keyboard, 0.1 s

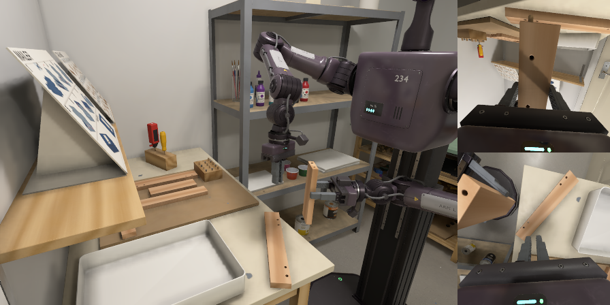R 153 378 745, 0 100 -9, -75 -6 -66, 10. L 264 413 737, -100 0 6, -6 0 -100, 59. Base. Camera 574, 0 36 93, 100 1 0

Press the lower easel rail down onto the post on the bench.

R> d1 r16 w7 i1 q5 x10 L> a21 f3 w5 x10
